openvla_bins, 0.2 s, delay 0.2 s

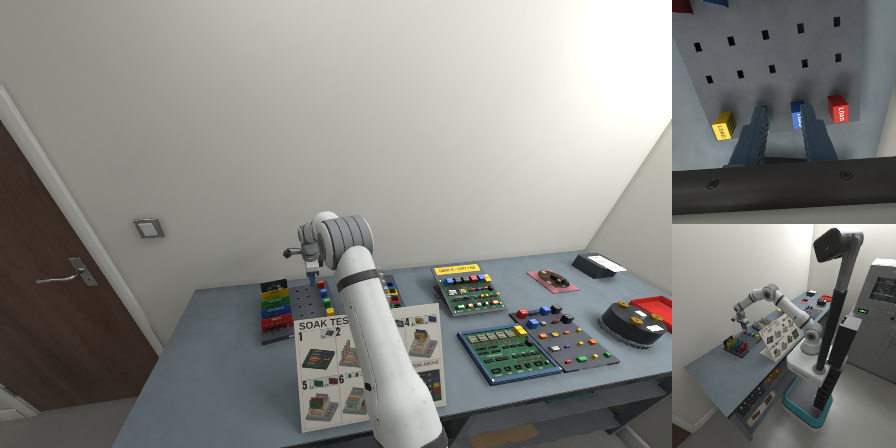R -96 230 911, 0 87 49, -21 -48 85, 29. Base. Camera 791, 0 -87 -49

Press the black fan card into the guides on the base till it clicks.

90 126 132 128 124 126 66 128 128 128
